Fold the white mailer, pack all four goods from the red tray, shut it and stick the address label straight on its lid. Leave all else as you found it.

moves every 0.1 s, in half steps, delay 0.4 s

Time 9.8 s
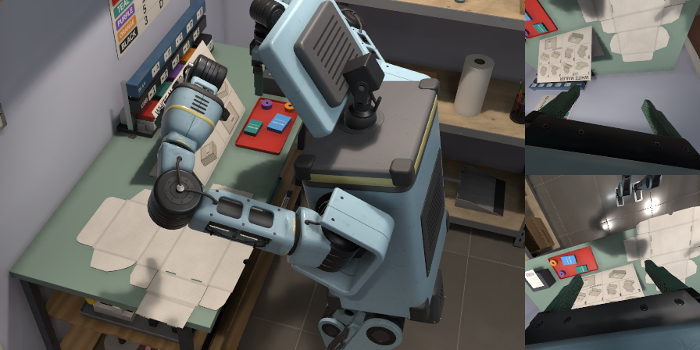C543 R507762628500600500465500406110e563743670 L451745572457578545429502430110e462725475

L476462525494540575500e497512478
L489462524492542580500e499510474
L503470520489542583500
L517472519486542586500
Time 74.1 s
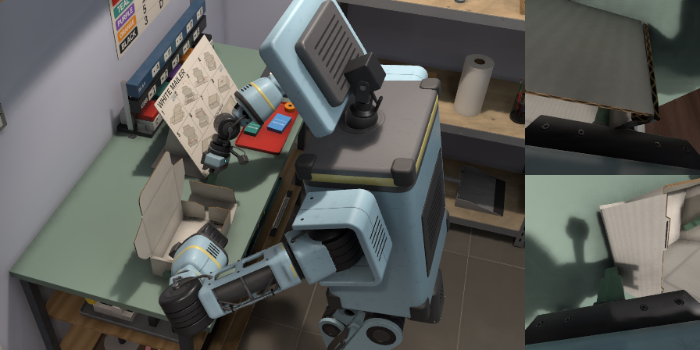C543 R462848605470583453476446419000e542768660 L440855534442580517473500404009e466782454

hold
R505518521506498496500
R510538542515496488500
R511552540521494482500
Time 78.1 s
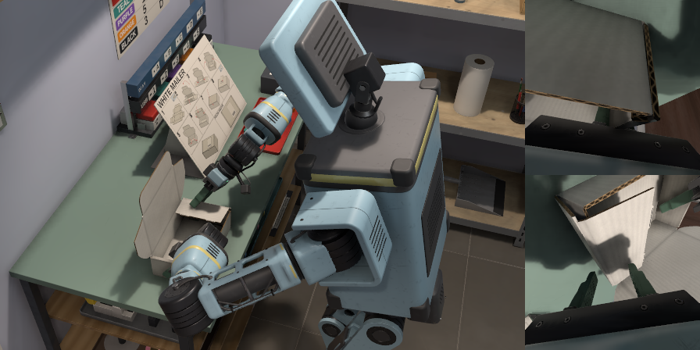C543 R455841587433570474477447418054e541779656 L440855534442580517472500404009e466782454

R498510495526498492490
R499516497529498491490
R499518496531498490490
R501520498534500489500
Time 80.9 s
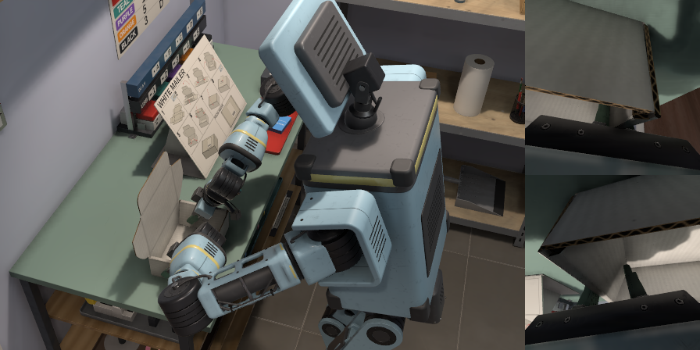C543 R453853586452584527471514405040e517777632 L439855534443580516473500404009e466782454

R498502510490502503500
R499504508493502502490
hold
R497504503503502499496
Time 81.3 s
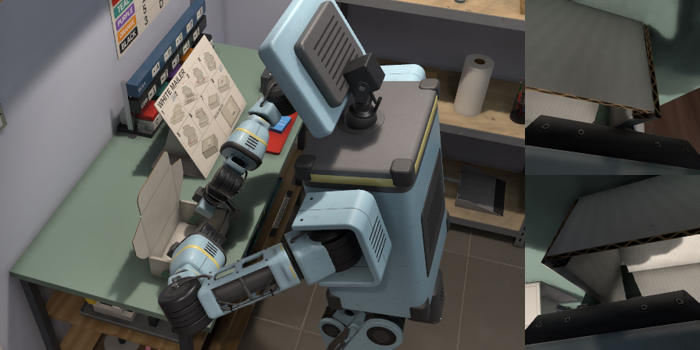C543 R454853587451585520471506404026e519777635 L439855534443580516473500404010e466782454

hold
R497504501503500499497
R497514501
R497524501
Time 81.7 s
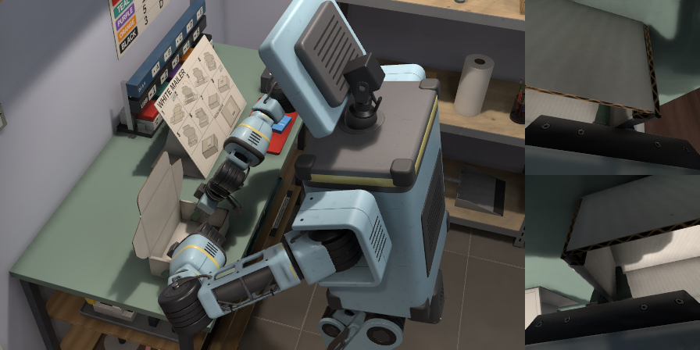C543 R454853588450585515471500404012e522778639 L439855534443580516473500404009e466782454

R497536501
R500540500
R500530500
hold
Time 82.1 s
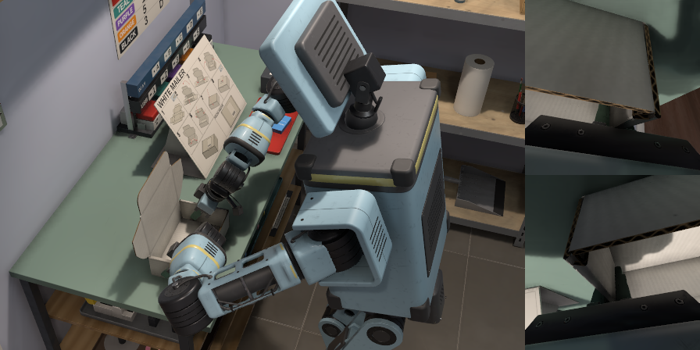C543 R454853588450585515472500404011e522778639 L439855534443580516473500404009e466782454

hold
hold
hold
hold
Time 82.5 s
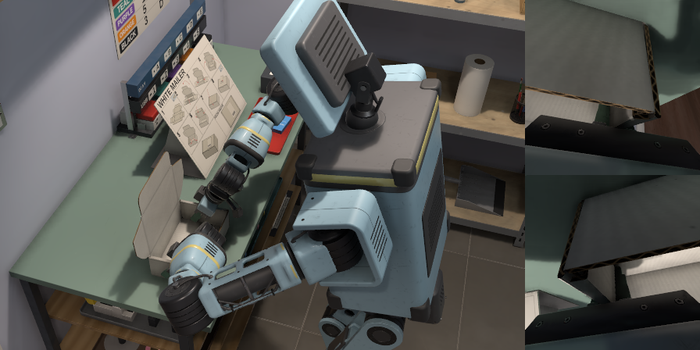C543 R454856588451586515472500404010e522779638 L439855534443580516473500404010e466782454

R496522501 L501506498499500502515
R496518501 L503494499
L515464495501500503500
L526432492
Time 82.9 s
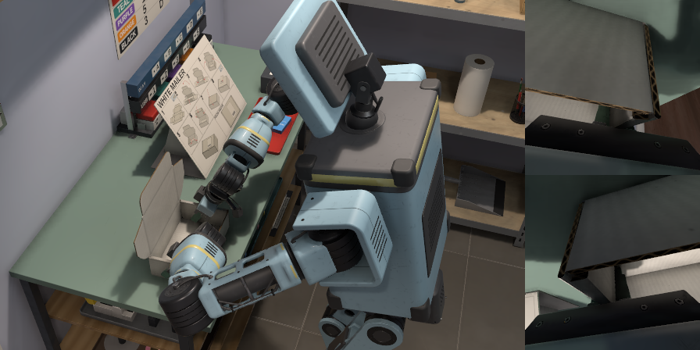C543 R454856588451586515472500404009e522779638 L439855534443580516473500404009e466782454

L529420491
L526424486501500498476
L504440465502502484500
L478454443505504470500
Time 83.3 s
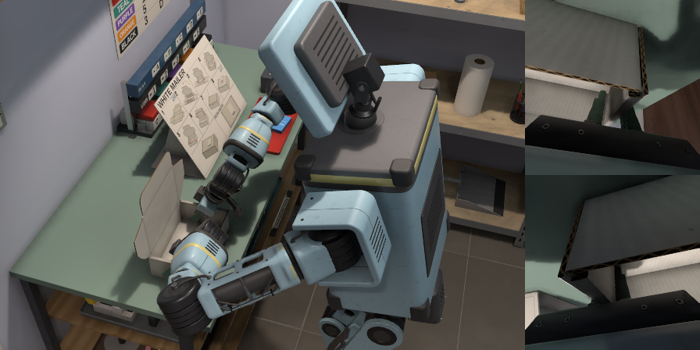C543 R454856588452586515472501404009e522779638 L443847533442580516473500404024e465779452

L467458433507506462500
L467458433509506463500
L462460440509506463500
L453462447507506462500
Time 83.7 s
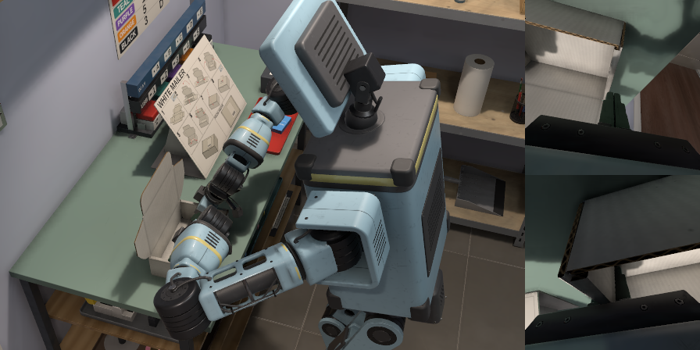C543 R454856588452586515472501404009e522779638 L444833525451585519472505404000e466769440

L436472471507506462500
L424484498509508463500
L425494520508508465500
L430498528506506466500
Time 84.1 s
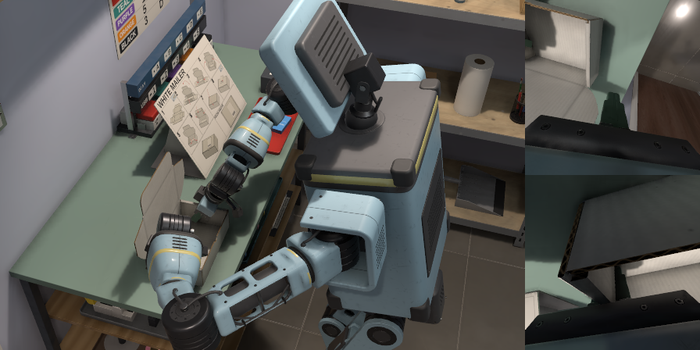C543 R454856588452586515472501404009e522779638 L438824513474593525470517406000e472762428

L457508538504504478500e468506571
L491516550e482504551
L513516552500500500500e488504532
L522512546
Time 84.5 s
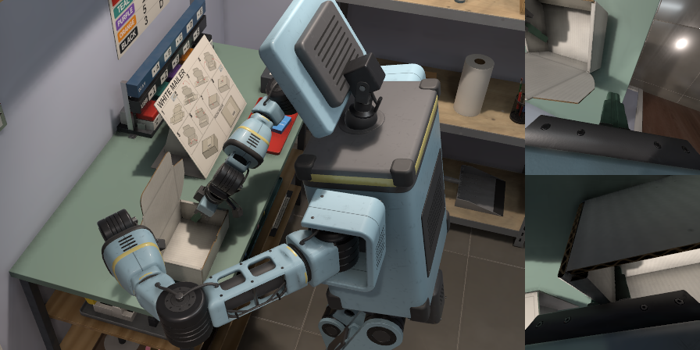C543 R454856588452586515472501404009e522779638 L421820514505594532472532409000e466760438

L525506530
L532500512
L538502501
L540504500
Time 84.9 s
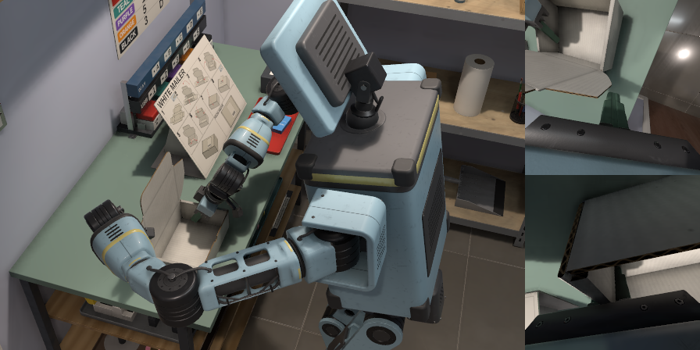C543 R454856588452586515472501404009e522779638 L422823525508594533473534410000e463761446

L544506507508500503500
L545504516516500508500
L544504526522502514500
L539502533524504521500
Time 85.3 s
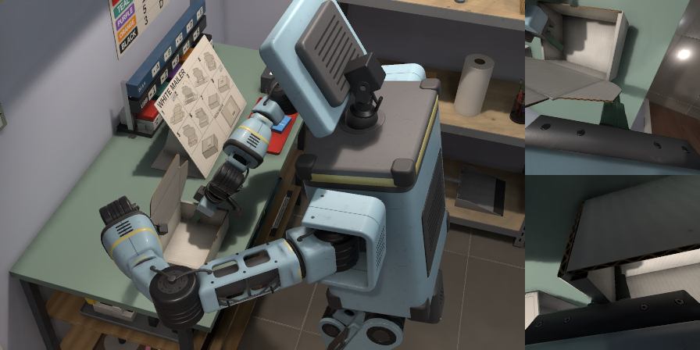C543 R454856588452586515472501404010e522779638 L430823526508594533473534410000e464761443

L529502536518502528500
R497518501503504503500 L521502537512500532500
L516504538504500529500
L512506536496498522500
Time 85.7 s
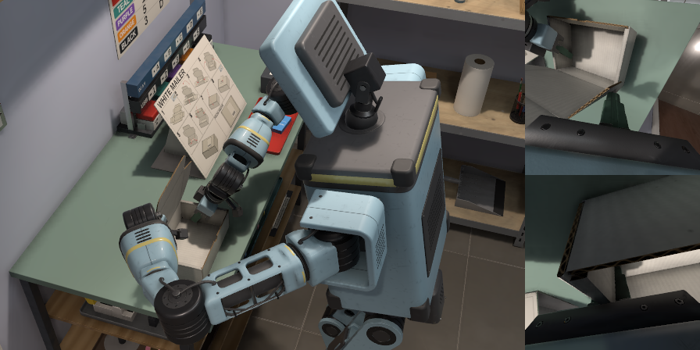C543 R454856588451586514472500404009e522779638 L439823530497589546468543415000e468763435

L509506535493496519500
L504508531493496519500
L496506528495496519500
L486504527497496520500e488504534
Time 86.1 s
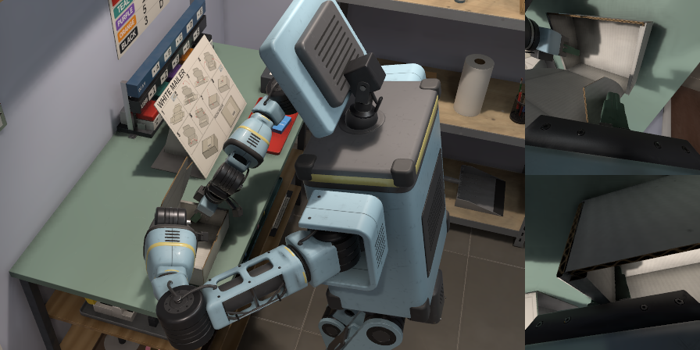C543 R454856588451586514472500404009e522779638 L443824537478585548460537416000e467765437

L479504524497496514500
L475502521495496507500
L475502516493496502500
L476500513493496502500
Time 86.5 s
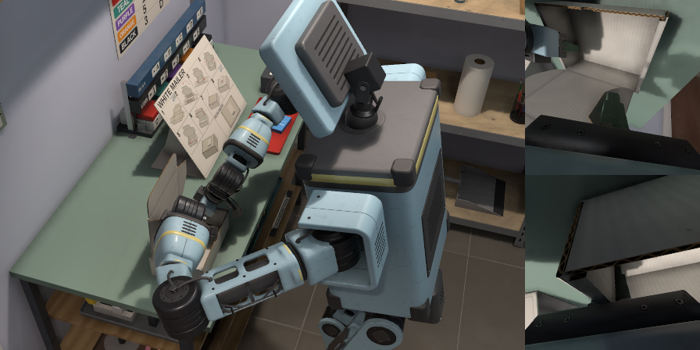C543 R454856588452586514472500404010e522779638 L443824543466583544458529414000e465767442

L482500508
L488502504
L486502503
L482502504
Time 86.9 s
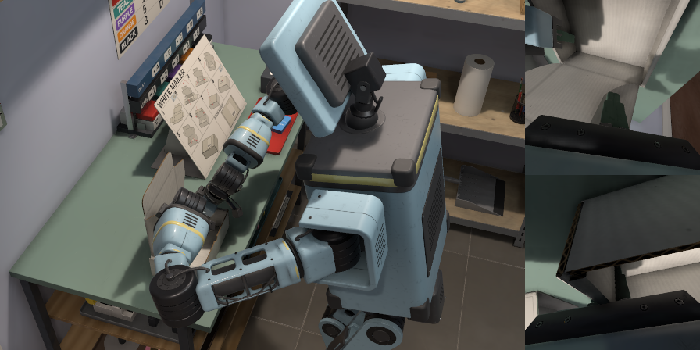C543 R454856588452586514472500404010e522779638 L438824547460583539460523411000e462766450

L483502505
hold
hold
L531504490499496496500
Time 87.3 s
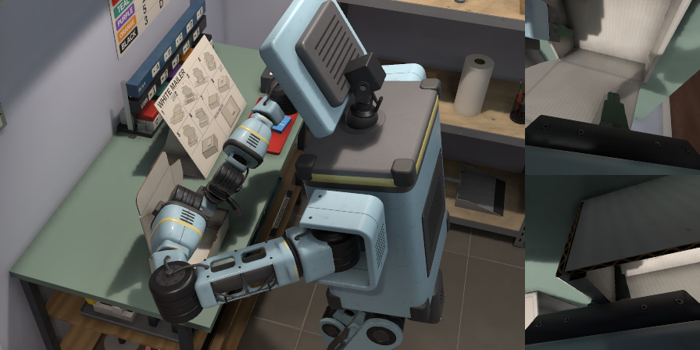C543 R454856588452586514472500404010e522779638 L435824548460583539460522411000e462766451

L566508477498492489500
L571514462494486481500
R497516501503502503515 L556518450494480475500
R497510501 L531524437493478472500
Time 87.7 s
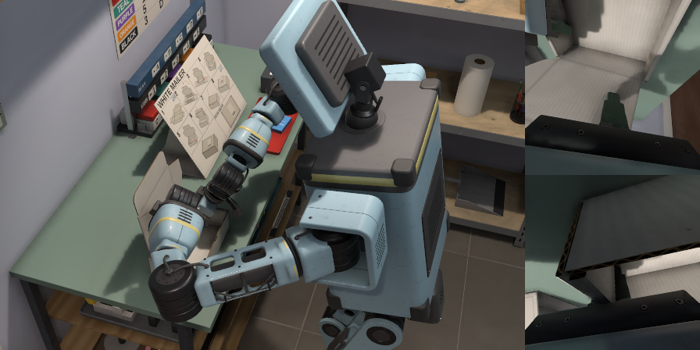C543 R454856588452586514472500404010e522779638 L437824547460584538461523411000e462766451

R499498502 L509526422492478469540
R504474499502502505500 L496526418492478469540
R512450496 L491526418491478471540
R517438495 L491526418491478471540
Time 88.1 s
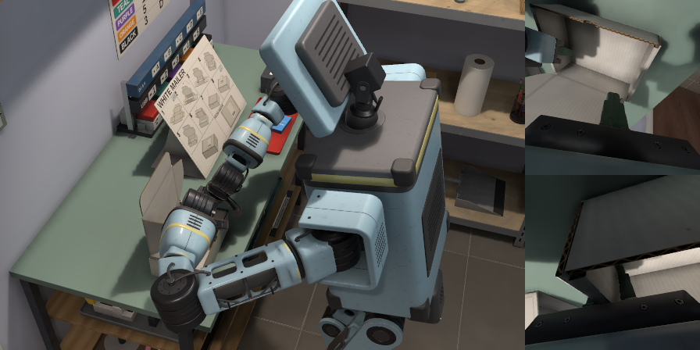C543 R454856588452587515472501404025e522779637 L449828537470591530478524406000e464767444

R519438494 L491528418494478470540e521490459
R517440493 L491528418494478470540
R522442497 L491526424492478474540
R544452514 L495516454495486483535
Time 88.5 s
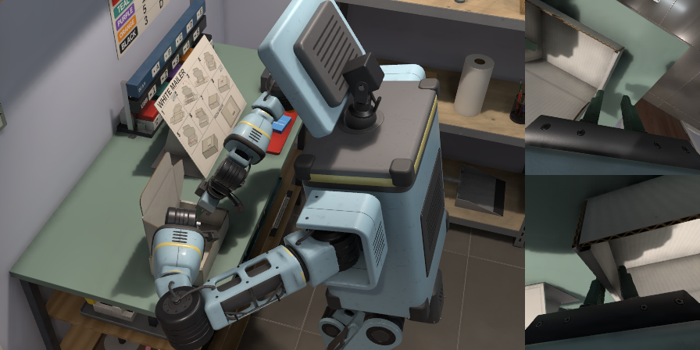C543 R456847587450585516471501404025e523774640 L448833519487597521499521402046e469766433

R570468536 L499506485
R585486558
R586496574
R571502587
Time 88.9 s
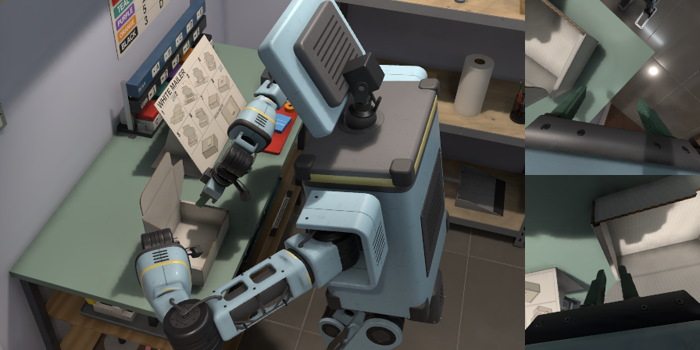C543 R463834587450585516471501404025e525768645 L446838504502599516516516403104e473765426

R554504598500502500528
R547506606497514497500
R544506607491526495500
R542504607489534494500e592480533
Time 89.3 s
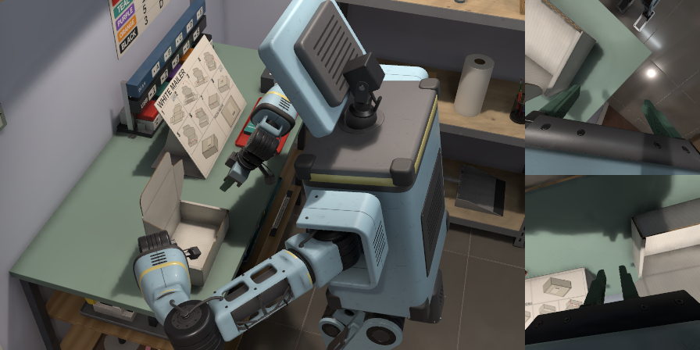C543 R479832600450585516471501404025e537765657 L446838504503599516516515403110e473765426

R544504607488540491500e587480525
R543504609488542491500e582484519
R543508609488542491500e577484515
R542504609488542493500
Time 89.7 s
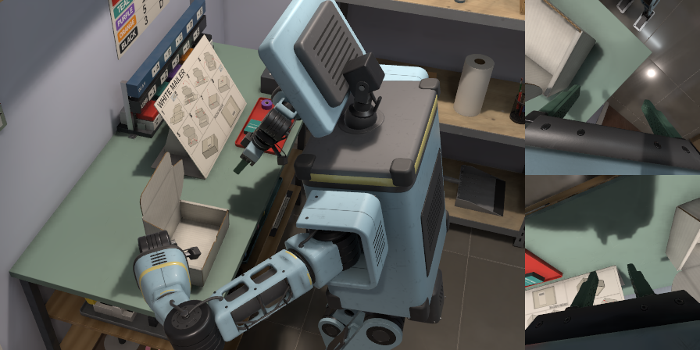C543 R489833623454587518458497409053e559762669 L446838504503599516516515403110e473765426

R542502609488542493500
R544504607488542491500
R544504607488542491500
R543504609488542493500
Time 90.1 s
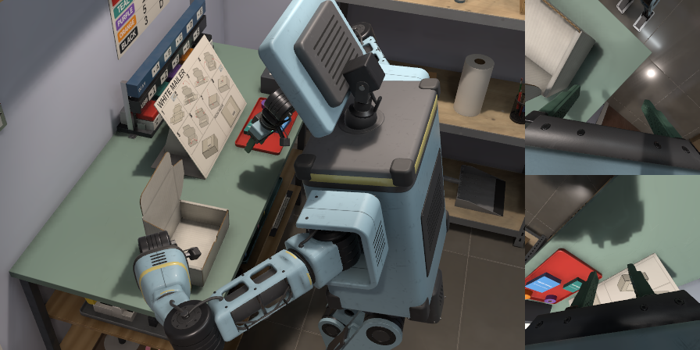C543 R499834650467592523429492430053e581758674 L446838504503599516516515403110e473765426

R543504609488542493500
R543504609490542492500
R543504609490542492500
R542504607488542493500
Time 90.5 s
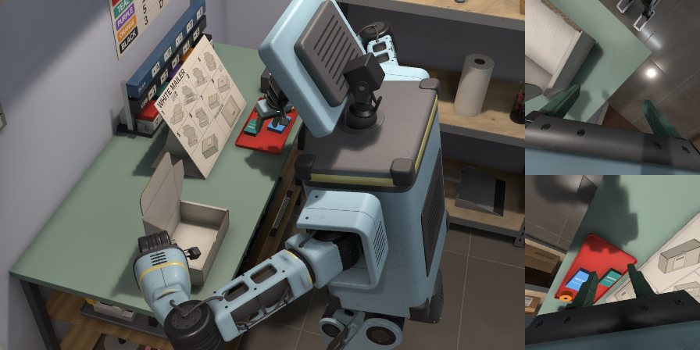C543 R509834674479595522410490457053e593756674 L446838504503599516516515403110e473765426

R544504607488542493500
R543504609488540491500e476498502
R541508604488540491500e461500503
R535530587490542492500
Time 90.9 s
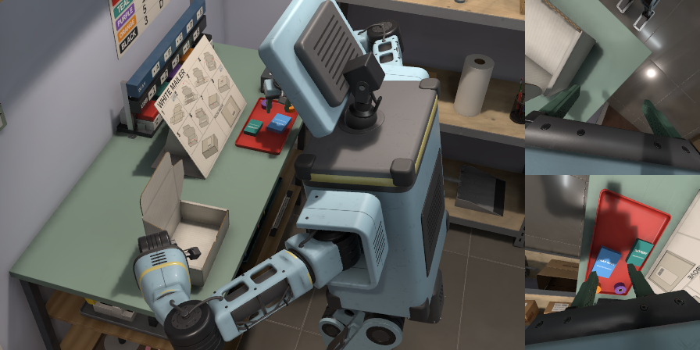C543 R519835698491598517401493489053e596756673 L446838504503599516516515403110e473765426

R528554563490540492500
R515550535495524496500
R505530510
R502514501
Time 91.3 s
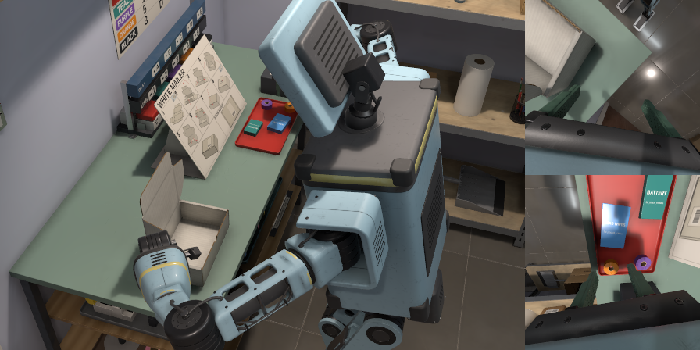C543 R526837718499600510401498516053e591756674 L446838504503599516516515403110e473765426

R500504500500500500500
hold
hold
hold
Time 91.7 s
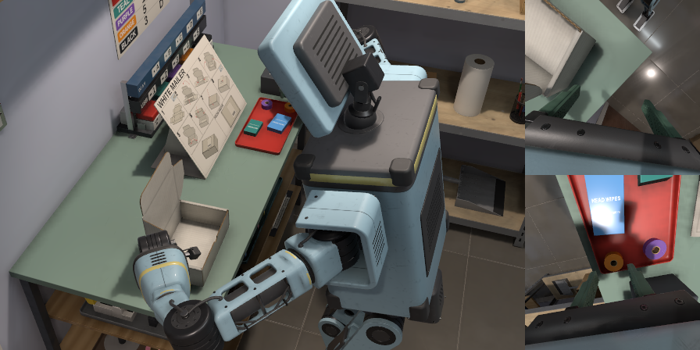C543 R529846724503600506405501531053e581761673 L446838504503599516516515403110e473765426

hold
R501500498
R503498499
hold
hold
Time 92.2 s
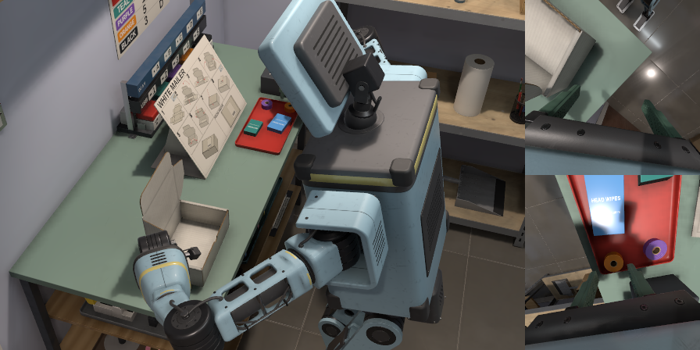C543 R529846724503600505405501531053e581761673 L446838504503599516516515403110e473765426

hold
R494524500
R487544500
R490544498
R496530501
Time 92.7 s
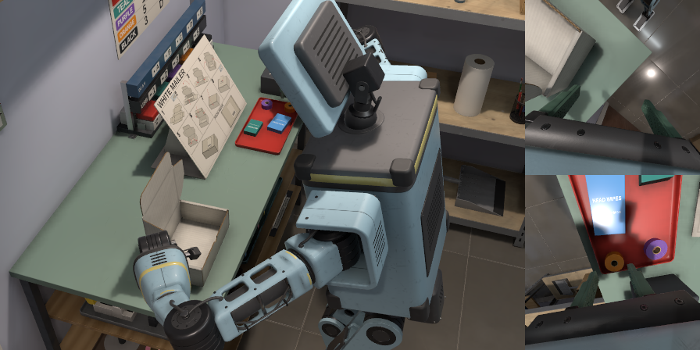C543 R529845724503600505405501531053e582761674 L446838504503599516516515403110e473765426

R502520501
R500514500
hold
hold
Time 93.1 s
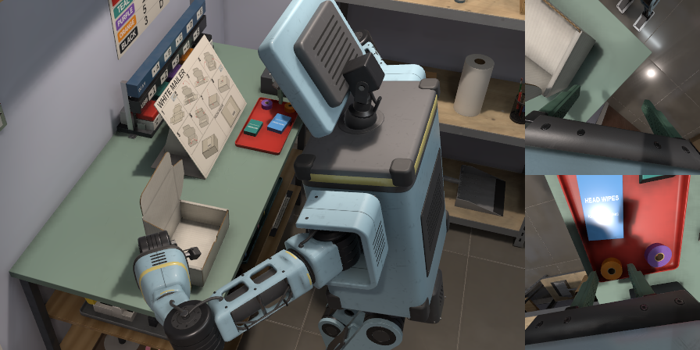C543 R527853724503600505405501531053e576765672 L446838504503599516516515403110e473765426

R500502500500500500482
hold
hold
hold
